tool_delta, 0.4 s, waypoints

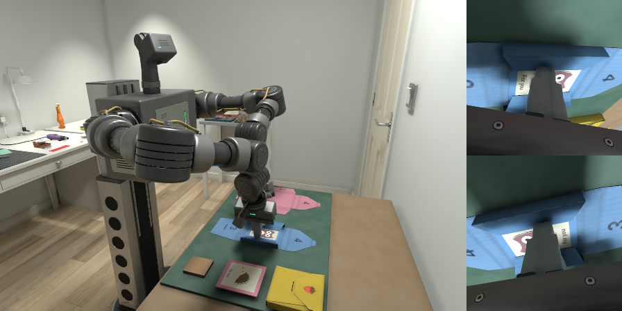R 66 489 725, 10 95 28, -94 0 33, 0. L 82 488 784, 16 91 -39, 90 -30 -32, 0. Base. Camera 521, 0 32 95, 100 1 0

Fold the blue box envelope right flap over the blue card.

R498490493498501495515 L501499506501500500501 B500500500
